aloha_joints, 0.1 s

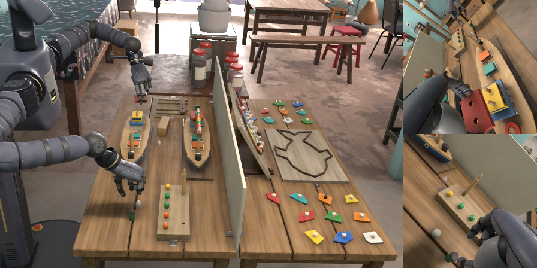R joints 97 99 -108 128 66 -48 27, 414 -384 103, 0 0 -100, 98 18 0, 21, tips 15 22 124, 15 72 126, 7 43 74, -10 40 66, -21 40 59. L joints 101 68 -98 123 105 -53 -34, 440 181 182, 18 4 -98, -14 99 1, 65, tips 15 -8 125, 24 -87 126, 6 -88 125, -10 -43 56, -22 -42 51. Torso joints 653. Camera 467 -1463 914, 13 87 -48, 99 -11 6
[1.760, 1.181, -1.708, 2.149, 1.824, -0.925, -0.587, 0.67, 0.015, -0.008, 0.125, 0.024, -0.087, 0.126, 0.006, -0.088, 0.125, -0.010, -0.043, 0.056, -0.022, -0.042, 0.051, 1.693, 1.725, -1.884, 2.238, 1.157, -0.835, 0.470, 0.22, 0.015, 0.022, 0.124, 0.015, 0.072, 0.126, 0.007, 0.043, 0.074, -0.010, 0.040, 0.066, -0.021, 0.040, 0.059, 0.653]

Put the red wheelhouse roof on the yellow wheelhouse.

[1.737, 1.119, -1.672, 2.129, 1.928, -0.951, -0.706, 0.52, 0.017, -0.032, 0.122, 0.023, -0.075, 0.125, 0.006, -0.074, 0.123, -0.010, -0.044, 0.056, -0.022, -0.042, 0.051, 1.645, 1.722, -1.926, 2.197, 1.112, -0.751, 0.463, 0.22, 0.015, 0.022, 0.124, 0.015, 0.072, 0.126, 0.007, 0.043, 0.074, -0.010, 0.041, 0.066, -0.021, 0.040, 0.058, 0.653]
